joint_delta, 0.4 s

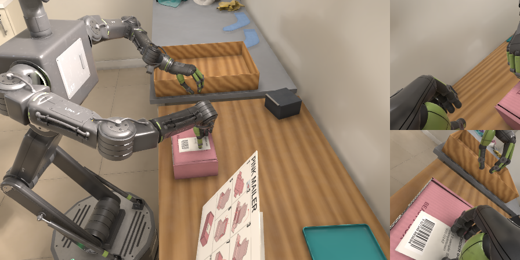R joints 78 15 -93 67 115 -57 -62, 499 34 868, 0 1 -100, -20 98 1, 45, tips 15 16 125, 21 76 125, 4 76 125, -13 77 122, -27 79 109. L joints 22 72 -44 137 5 -55 76, 448 245 947, 44 -10 -89, -89 4 -45, 17, tips 15 -31 124, 21 -62 125, 3 -62 125, -13 -63 121, -27 -65 109. Torso joints 428. Base. Camera 661 -858 1639, -15 77 -62, 98 17 -3

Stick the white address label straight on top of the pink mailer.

R485502504492505503481485t499504500i500500500m500501500r500500500l500500500 L514543510473570568481499t500500500i500500500m500499500r500500500l500500500 B500500500
